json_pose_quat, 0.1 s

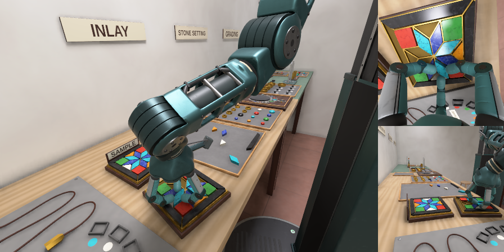R 353 242 25, 0 -8 -100, -29 95 -7, 20, tips 0 -19 136, 17 10 136, -14 8 137. Base. Camera 226 534 352, 27 -87 -41, -96 -27 -5
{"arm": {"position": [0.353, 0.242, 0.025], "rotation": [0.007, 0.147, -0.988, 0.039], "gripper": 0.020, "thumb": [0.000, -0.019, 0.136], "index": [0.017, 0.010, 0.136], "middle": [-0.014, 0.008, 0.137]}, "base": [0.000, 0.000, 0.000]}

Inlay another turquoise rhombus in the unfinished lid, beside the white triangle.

{"arm": {"position": [0.353, 0.242, 0.024], "rotation": [-0.004, 0.147, -0.989, 0.013], "gripper": 0.005, "thumb": [0.000, -0.017, 0.135], "index": [0.007, 0.005, 0.129], "middle": [-0.009, 0.008, 0.134]}}
